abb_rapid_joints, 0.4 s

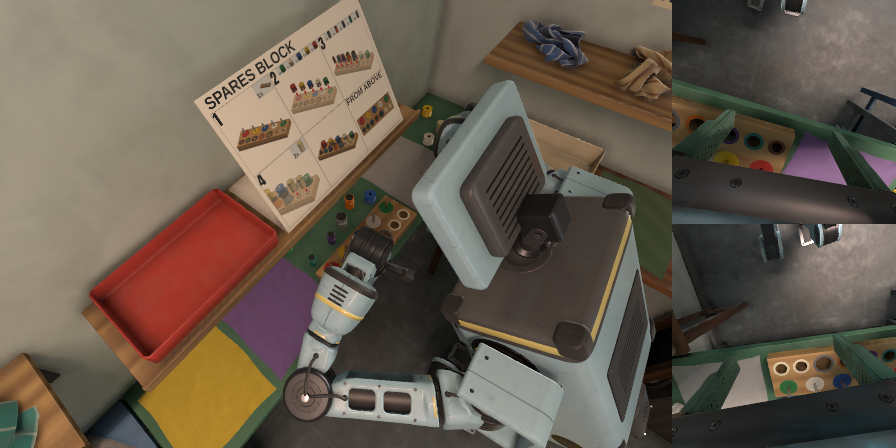R joints 127 27 -57 127 -67 115 -75, 347 -113 177, 0 0 -100, 0 100 0, 110. L joints 118 36 -63 124 98 -112 89, 408 143 110, 0 0 -100, 0 100 0, 110. Torso joints 267. Base. Camera 236 456 969, 35 -41 -84, -82 -57 -6
T_ROB_R: MoveAbsJ [126.6,27.5,-57.4,127.5,-67.4,115.3,-74.5], vmax, fine, tool0;
T_ROB_R: g_MoveTo 110.0;
T_ROB_L: MoveAbsJ [117.7,35.8,-62.8,124.3,97.8,-112.2,88.6], vmax, fine, tool0;
T_ROB_L: g_MoveTo 110.0;
Set_torso [267.2];
Set_base [0.0,0.0,0.0];

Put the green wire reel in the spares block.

T_ROB_L: MoveAbsJ [117.9,35.4,-63.0,124.2,97.7,-112.8,87.0], vmax, fine, tool0;
Set_base [0.5,0.0,0.0];
